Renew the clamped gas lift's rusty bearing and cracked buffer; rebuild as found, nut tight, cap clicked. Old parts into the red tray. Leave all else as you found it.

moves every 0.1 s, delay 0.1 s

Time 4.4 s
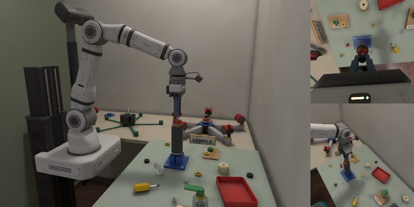C513 R520559468500600500468500405021e435475490

R475500519
R468515525
R466528527
R469540524
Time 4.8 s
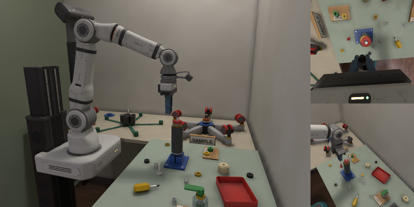C513 R510561476500600500468500405021e426473493

R475546519
R482551514
R486554510
R490556507
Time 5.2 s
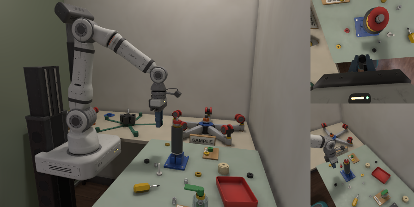C513 R501581484500600500468500405021e423472495

R493556505
R496555503
R498552502
R499542501
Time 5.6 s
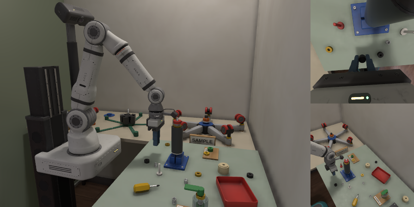C513 R498604485500600500468500405021e436475494

R499530500
R499516500
R500507500500500500514
R500502500
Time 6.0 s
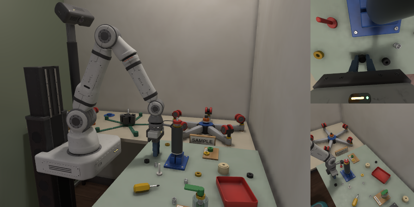C513 R498615486500600500468500405021e447479492

hold
hold
hold
hold
R500492500500500499512
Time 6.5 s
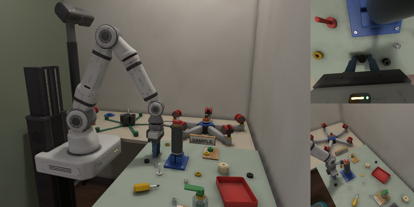C513 R498615486500600500468500405035e448479492

R500483500500501499500
R500470500500510500500
R501460500500521500500
R502456499500532500500
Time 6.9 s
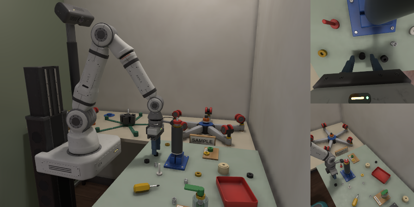C513 R498609486500600500463500407047e442477493

R501457499500539500500
R503461498500542501500
R503464498500542501500
R503466498500542500500
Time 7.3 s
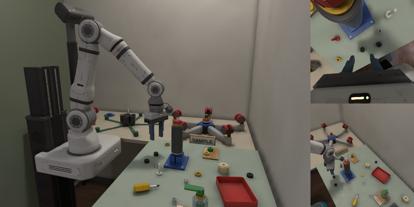C513 R499591485500600500423500437047e429473495

R504467498499542500500
R504469497499542500500
R506470496500542500500
R506471495500543500500
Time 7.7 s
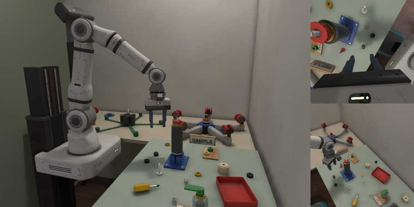C513 R500578484500600500400500491047e422472495

R507470494500543500500
R509471493499542500500
R511472491499542500500
R515475489500542500500
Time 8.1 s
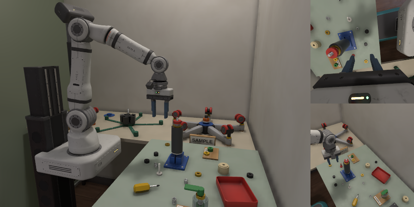C513 R503565482500600500413500549047e419472496

R519477486500542500500
R524484481500542500500
R528492478499542500500
R529503478499538500500
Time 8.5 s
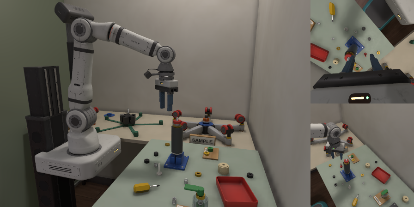C513 R510556476500600500455500590047e423472494

R526512480499532500500
R516522487500522500500
R507528494500512499500
R501526499500505499500
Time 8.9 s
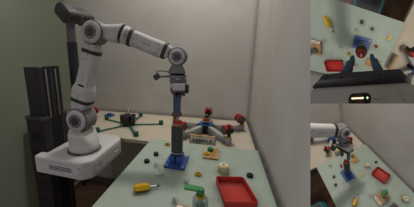C513 R520560468499600500500500600047e435475490

R500519500
R500511500
R500505500500500500460
R499501500500500500460
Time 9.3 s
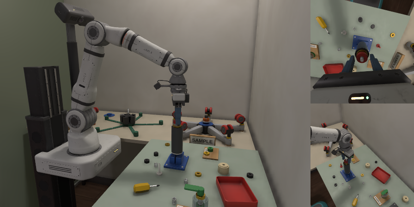C513 R521568468500600500504500600047e438476489

R499500500500500500460
R500500500500499500461
hold
hold
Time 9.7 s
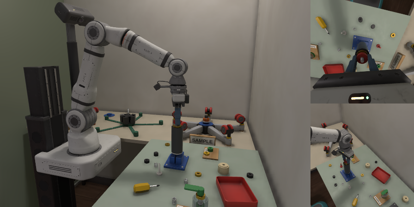C513 R521569468500600500504500600032e438476489

hold
hold
R500499500500477500500
R500499500500454500500
R500499500500441500500
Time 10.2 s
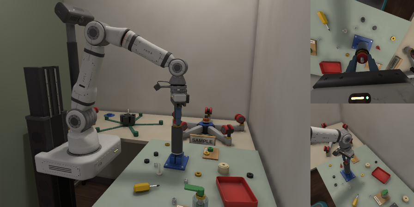C513 R521569468500600500484500599031e438476489

R500499500500440500500
R500499500501440500500
R500499499501441500500
R500499499501441500500
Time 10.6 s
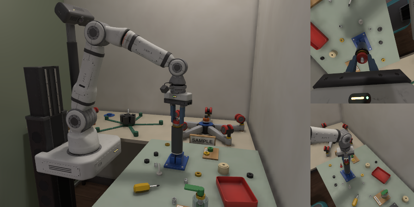C513 R520569468500600500416500554031e438476490

R500499499501441500500
R500499499501441500500
R501499499501441501500
R501499499500441501500
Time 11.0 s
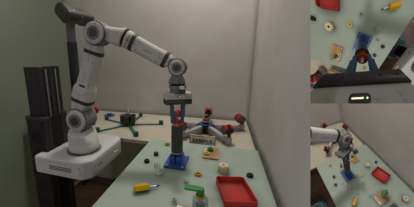C513 R520569468501600500403501474031e438476490

R501499499500441500500
R501499499500440500500
R501499499500440501500
R501499500500441501500
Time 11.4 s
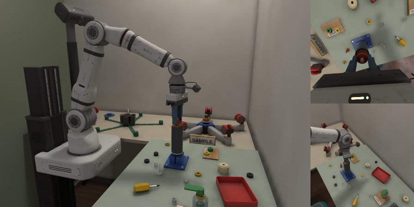C513 R520569468501600500455500411031e438476490

R501498500500441500500
R501498500500441500500
R501498500501441500500
R501498500501441500500
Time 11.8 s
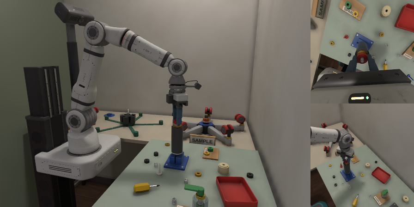C513 R520569468500600500535500406031e438476490

R501498500501440500500
R501498500501440500500
R501498501501441500500
R501498501501441501500
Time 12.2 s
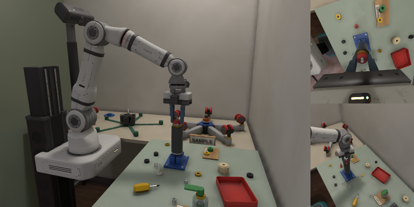C513 R520569468500600500593499464031e438476490

R501498501501441501500
R501498501501441501500
R501498501501441501500
R500498501501441501500
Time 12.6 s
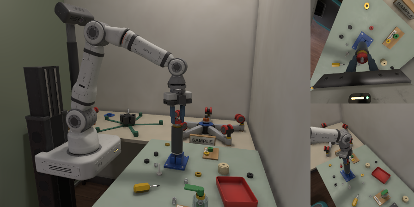C513 R520568468501600500590500544031e437476490

R500498501501444501500
R500498501500464501500
R500498500500485501500
hold
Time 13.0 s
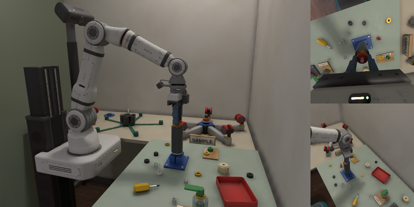C513 R521568468501600500546500589031e438476490

hold
R500498500500501500514
hold
hold
hold
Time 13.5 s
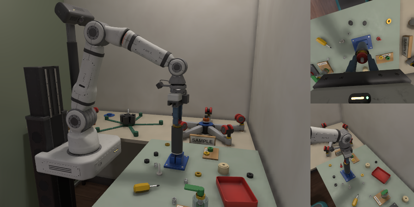C513 R521568468501600500546500589032e438476490

hold
hold
R500500500500503500500
R500500500500523500500
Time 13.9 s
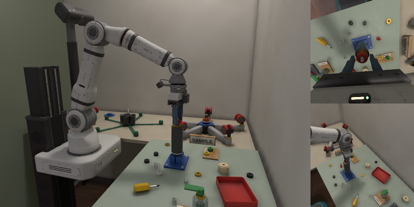C513 R521568468500600500546500589045e438476490

R500500500500544500500
R499500500500556500500
R499500501500559500500
R500500501499560500500
